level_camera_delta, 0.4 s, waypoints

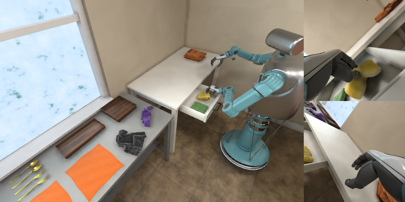R 631 818 1502, -24 97 5, -95 -25 19, 44, tips 15 18 125, 21 76 125, 4 77 125. L 526 985 1251, -35 88 33, 64 48 -60, 1, tips 15 -41 123, 21 -57 126, 4 -56 126. Base. Camera 1759, -3 65 76, 100 4 0

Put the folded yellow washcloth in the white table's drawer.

R500500500500500500499t500500500i500500500m500500500 L503518498489500489499t505466481i498526487m502514492 B500500500
